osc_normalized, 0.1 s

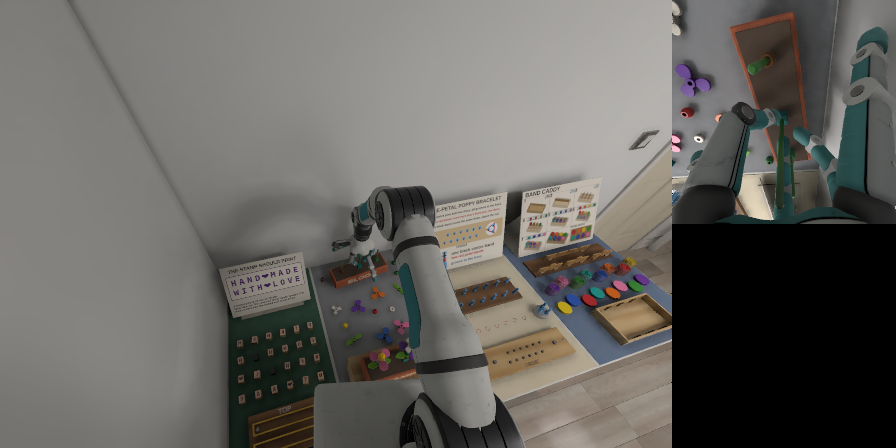R 685 53 94, 0 0 -100, 69 -72 0, 26, tips 0 -21 146, 106 -35 135, 12 17 146, -13 17 146, -107 -35 134. Base. Camera 24 183 1009, 69 -4 -73, -5 -100 0

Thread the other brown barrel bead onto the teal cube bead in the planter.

[0.000, -0.001, 0.089, -0.001, 0.001, 0.037, 0.66, 0.000, 0.000, 0.000, 0.011, -0.005, -0.009, 0.000, 0.000, 0.000, 0.000, 0.000, 0.000, -0.007, -0.006, -0.002, 0.000, 0.000, 0.000]
